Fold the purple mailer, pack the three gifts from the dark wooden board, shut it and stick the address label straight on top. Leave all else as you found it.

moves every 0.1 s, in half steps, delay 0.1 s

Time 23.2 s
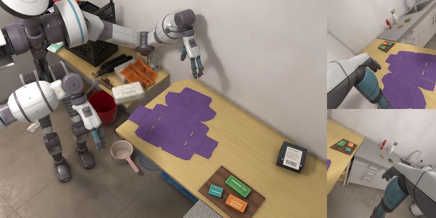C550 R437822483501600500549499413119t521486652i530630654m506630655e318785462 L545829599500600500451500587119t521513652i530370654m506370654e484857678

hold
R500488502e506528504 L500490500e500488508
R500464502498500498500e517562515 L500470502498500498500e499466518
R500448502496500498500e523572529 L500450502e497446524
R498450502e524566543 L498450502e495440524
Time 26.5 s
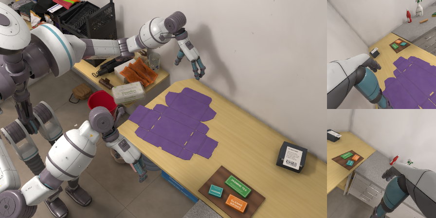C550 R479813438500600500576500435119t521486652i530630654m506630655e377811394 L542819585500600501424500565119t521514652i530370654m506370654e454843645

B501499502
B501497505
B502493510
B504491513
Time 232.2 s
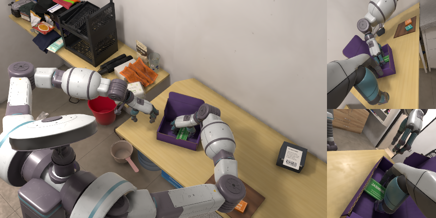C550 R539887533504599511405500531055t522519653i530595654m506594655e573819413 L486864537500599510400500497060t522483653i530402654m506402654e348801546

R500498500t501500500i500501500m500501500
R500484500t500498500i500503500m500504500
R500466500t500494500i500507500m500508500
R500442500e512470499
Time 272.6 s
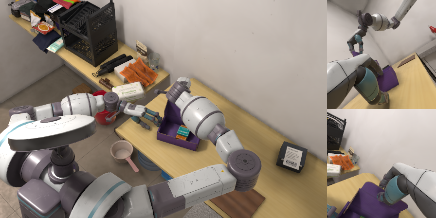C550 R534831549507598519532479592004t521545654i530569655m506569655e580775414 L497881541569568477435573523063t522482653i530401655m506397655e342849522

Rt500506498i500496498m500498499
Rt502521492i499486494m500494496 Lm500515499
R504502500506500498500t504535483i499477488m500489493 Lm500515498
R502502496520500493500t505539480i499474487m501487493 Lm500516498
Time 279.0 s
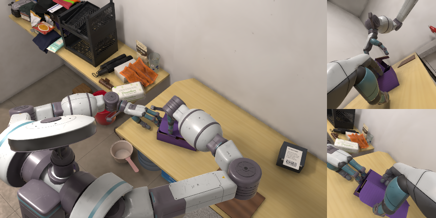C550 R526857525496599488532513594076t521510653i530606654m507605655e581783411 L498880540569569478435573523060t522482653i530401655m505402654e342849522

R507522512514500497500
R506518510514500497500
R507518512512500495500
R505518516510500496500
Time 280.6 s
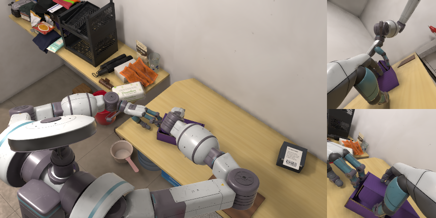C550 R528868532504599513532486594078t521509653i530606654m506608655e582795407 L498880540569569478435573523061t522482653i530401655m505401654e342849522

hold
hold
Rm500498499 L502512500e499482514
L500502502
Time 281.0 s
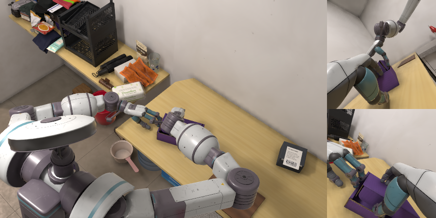C550 R528868532504599513532486594077t521510653i530606654m506607655e582794407 L498880541569569478435573523061t522482653i530401655m506401654e342849522

R502506502m500497500 L496494502
L490492504
L486492507m500496501
L484498507m500488502
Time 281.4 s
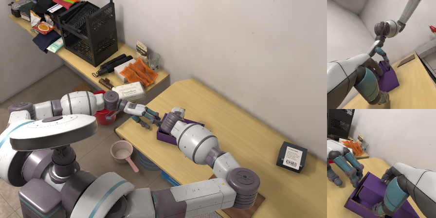C550 R528868532504599513532486594077t522510653i530606654m506607654e582794407 L497879541568570477433571523054t522482653i530401655m506416652e341845524

L490502502m500487502
Rt500505501
Rm501497500 L506504498
Rt500504501 L510506498
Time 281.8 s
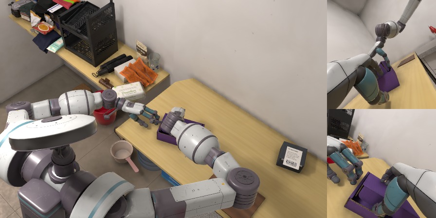C550 R528868532504599513532486594076t522510653i530606654m506607654e582794407 L495878542567571477433571523060t522482653i530401655m506403654e339844524

Rm500496500 L510506498
Rm500496500 L508508498
L506514498
Rt500505500i500496500m500497500 L502520498
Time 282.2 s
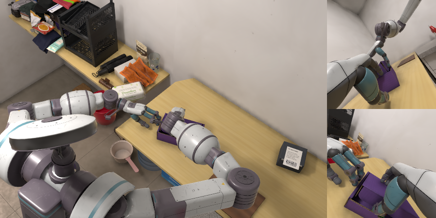C550 R528868532504599513532486594076t522510654i530606654m506607654e582794407 L497878541567571477433571523060t522482653i530401655m506402654e341845524

Rm500498500 L500522500
Rt500504500i500496500 L500520502
Rt500505499 L500518500i500503499
Rm500497499 Li500505499
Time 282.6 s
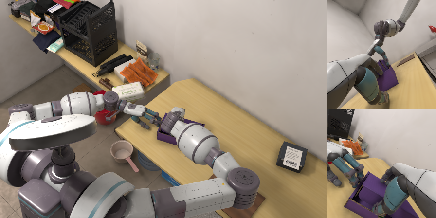C550 R528868532504599513532486594075t522510654i530604654m506607655e582794407 L497881541568570477434571522062t522482653i530398655m506402654e341847523

L504512500i500508499
R500508500498500500500m500497500 Li500509500
R500506500 Li500510500
Li500511500
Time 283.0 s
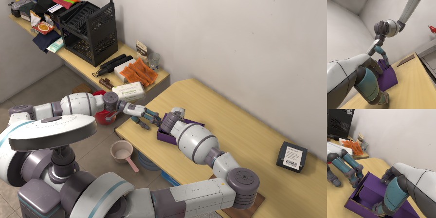C550 R528868532505599513532486594075t521511653i530604654m506607654e582794407 L497882541568570477434572522063t522483653i530396654m506402654e342848522

R502506502t500502500i500499500 Li500512500
R504502504494500502500t500501500m500498500 Li500513499
R506496508488502505500 Li500514499
R506492510484502507500t500501500i500500501 Li500515499
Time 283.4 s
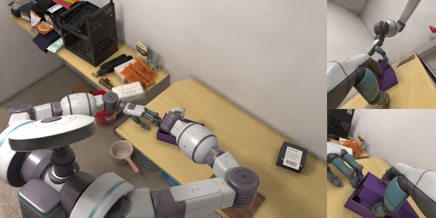C550 R528868533504599511532488594076t522509653i530604654m506607654e582794407 L497881541568569477434572522063t522483653i530397655m506402654e342848522

R506490508486500505500i500501500 Li500516499
R504490504488500505500
R500488500490500504500t500502501 Li500517499
R500488494m500499500 Li500518499
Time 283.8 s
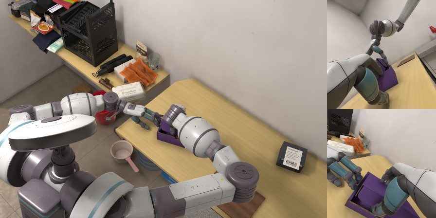C550 R528866533501600502533498594077t522508653i530605655m506607654e581790410 L497881541568569477434572522062t522483653i530398655m506402654e342848522

R498490490496500500500i500499500 Li500518498
R497490488494500500500t499502500i500501500m500501500 Li499518498
R495488488492500502500e502480500 Li499519498
R495486488490500504500m500499500
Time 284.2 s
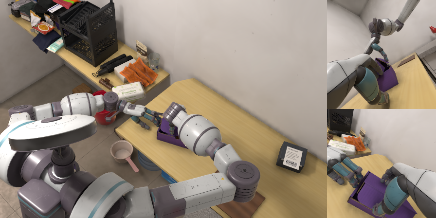C550 R528863530500600499533501594078t522508654i530606654m506607654e581788410 L497881541568569476435572522061t522483653i530399655m506402654e342848522

R498488490490500504500t499503499
R500500500498500502500 Li500519497
R502512508506500498500m500497500 Li500519497
R505518514508500496500t500502500 Li500520497
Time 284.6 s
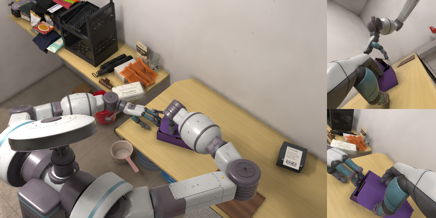C550 R527861529498600496533505594077t521509653i530606654m506607654e582785410 L497881541569569476435572522061t522483653i530400655m506402654e342848522

R507520518508500498500
R509518520 Li500520497
R509516518502500500500t501503501
R507516516504500498500t501504501
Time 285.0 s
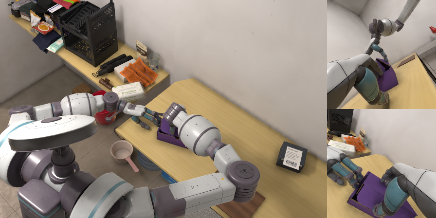C550 R528864532500600500533500594078t521508653i530606654m506606654e581788410 L497881541569569476435573522060t522483653i530401655m506402654e342848522

R504516510508500498500 Li500520497
R502516504510500498500m500501500
R500516498512500495500t501505500
R500518496514500495500t501506500e503516484
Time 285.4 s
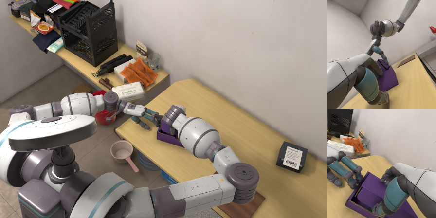C550 R529867533502600505533495594078t521508653i530606654m506606654e581791410 L497881541569569476435572522060t522483653i530402655m506402654e342848522

R498518496514500495500
R500512498
Rt500506500
hold
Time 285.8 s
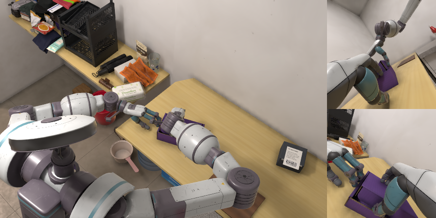C550 R528869532505599512532487594077t521509653i530606654m506607654e582794407 L497881541569569477435572522060t522483653i530402655m506402654e342848522

hold
R494500494494502502500
R485496483490502504500m500498500
R481494471488500505500
R482496459488500505500t501502500m500494500 Li500520497
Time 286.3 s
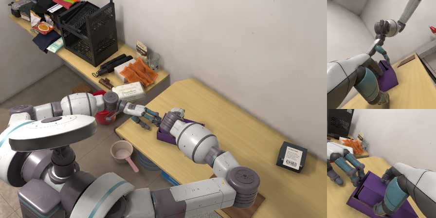C550 R527868530504599510533489594077t521512653i530607654m505611654e582793407 L497881541569569476435572522060t522483653i530402655m506402654e342848522

R484496453490500504500t500497500m501493500e507486480
R486500453t500496500m501492500e507490478
R486506459496500502500t500496500
R486514465m500495500
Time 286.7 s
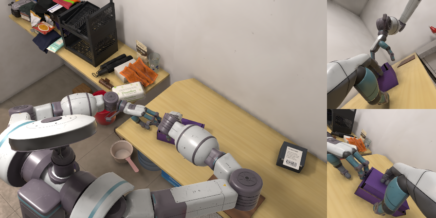C550 R523866521502600505533495594074t521512653i530606654m506607655e583791403 L497881541569569476435572522060t522483653i530402655m506402654e342848522

R491512476
hold
R500504500
Rm499499500
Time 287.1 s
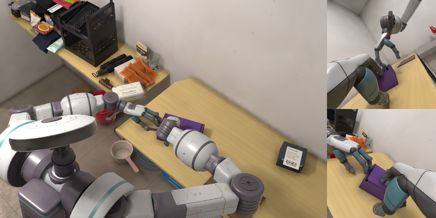C550 R521868515501600504533496594075t521510653i530606654m506604655e584792400 L497881541569569476435572522060t522483653i530402655m506402654e342848522

R500502502500500500500m499500500 L500502502500500500500
hold
Rm500501500 Li500505499
Rm500502500 Li500486502
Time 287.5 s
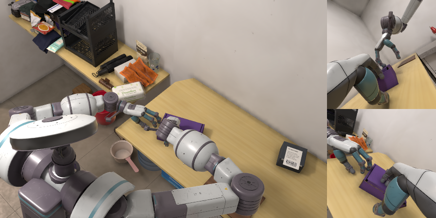C550 R521868516502600504533495594075t521510653i530606654m505603654e584792400 L497881541569568476435573521051t522483653i530421652m506402654e342849522

Rm500503500 Li500483503
R498508496 L500508498500500502500i500487502
R496516490 L498514498502500504500
R495522488 L498518498502500506500
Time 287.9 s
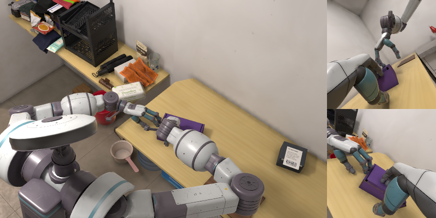C550 R521868515502600504533495594076t521510653i530606654m505606654e584792400 L497881541568569477434572522059t522482653i530404655m506402654e342848522

R498524490502500500500 Li500499500
R500522494
R500520496m501499500 Lt500503500
R500514500
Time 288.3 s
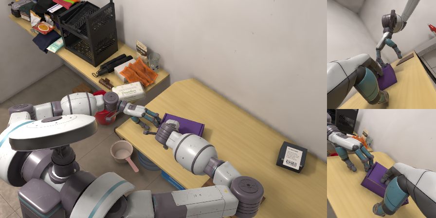C550 R520872513502600506533494594077t521510653i530606654m505607654e584795398 L497883541567571478433570523057t521480653i530402655m506402654e341847523

Rm501498500 Lt500504501
Lt500505501
hold
Lt500506500
R500508500 L500502500
Rm500498501 L498494500t500507500
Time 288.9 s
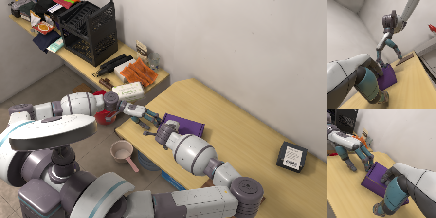C550 R521873514502600506533493594076t521510653i530606654m506607654e584796398 L497882541566571478432570523057t521480653i530402655m506402654e341847523

L498484500
L500476500t501505500
L506476500t500499500
L514484495t500497500
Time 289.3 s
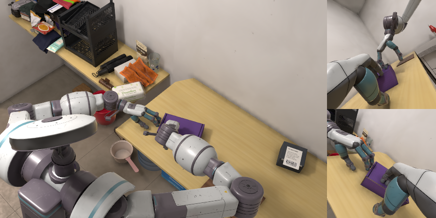C550 R521873514502600507533493594076t521510653i530606654m506606654e584796398 L496879541567571477433570522063t521486653i530402655m506402654e341846523

R500508498496500502500 L520496495t500496500e514496509
L520504497
L514510501
L506516500500502500500
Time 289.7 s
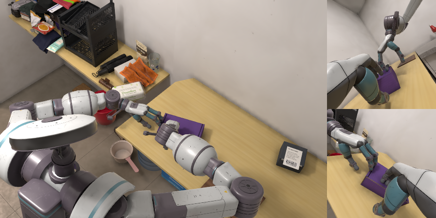C550 R521872514502600506533493594076t521510653i530606654m506607654e584796398 L500878540567571477433570523060t521483653i530402655m506402654e343845525

L500518500
L500518500
L500518500
L500520500
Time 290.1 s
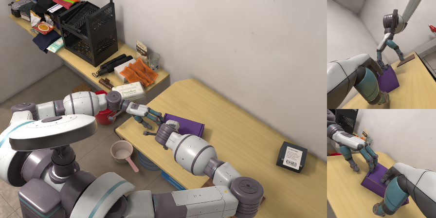C550 R521872514502600506533493594076t521510653i530606654m506607654e584796398 L500880540567571477433571523062t521483653i530400655m506400654e344847524

L502520500
L502518500i500505500m500504500
Lm500506500
Rm501497501 Li500507500
